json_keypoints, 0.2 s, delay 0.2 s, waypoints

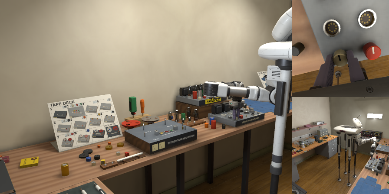R 554 -81 69, 1 0 -100, -5 -100 0, 25. Base. Camera -560 1444 610, 81 -55 -21, -57 -82 -3
{"arm": {"points": [553.0, -80.3, 189.2, 555.0, -58.2, 69.2, 552.8, -102.9, 69.3]}, "base": [0.0, 0.0, 0.000]}

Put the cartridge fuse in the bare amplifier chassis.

{"arm": {"points": [553.9, -79.8, 195.6, 555.5, -52.2, 75.6, 552.8, -107.5, 75.6]}, "base": [0.1, 0.2, 0.000]}
